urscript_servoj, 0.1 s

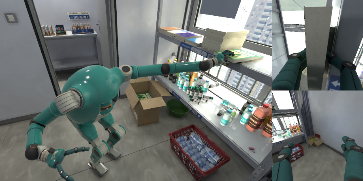R joints -14 17 54 138 120 -49 31, 331 -386 790, 91 41 -7, 40 -91 -8, 126, tips 0 -75 146, 12 74 147, -12 74 147. L joints 104 75 -38 64 -14 -68 69, 730 641 1117, 50 85 18, 10 15 -98, 14, tips 0 25 145, 12 -6 145, -12 -6 146. Torso joints 251. Base. Camera 764 -561 1459, -48 69 -54, 82 58 2
servoj([-0.2417, 0.2919, 0.9473, 2.4082, 2.1000, -0.8594, 0.5486]) # right
rq_move(0) # right
set_thumb([0.000, -0.075, 0.146]) # right
set_index([0.012, 0.074, 0.147]) # right
set_middle([-0.012, 0.074, 0.147]) # right
servoj([1.8175, 1.3131, -0.6571, 1.1171, -0.2424, -1.1871, 1.2066]) # left
rq_move(227) # left
set_thumb([0.000, 0.025, 0.145]) # left
set_index([0.012, -0.006, 0.145]) # left
set_middle([-0.012, -0.006, 0.146]) # left
set_torso([0.251])
set_base([0.000, 0.000, 0.0000])

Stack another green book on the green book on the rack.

servoj([-0.2416, 0.2911, 0.9479, 2.4072, 2.1014, -0.8607, 0.5472]) # right
servoj([1.8193, 1.3126, -0.6536, 1.1185, -0.2377, -1.1907, 1.2036]) # left
rq_move(253) # left
set_thumb([0.000, 0.022, 0.144]) # left
set_index([0.012, -0.004, 0.144]) # left
set_middle([-0.012, -0.004, 0.144]) # left
set_base([0.000, 0.000, -0.0001])
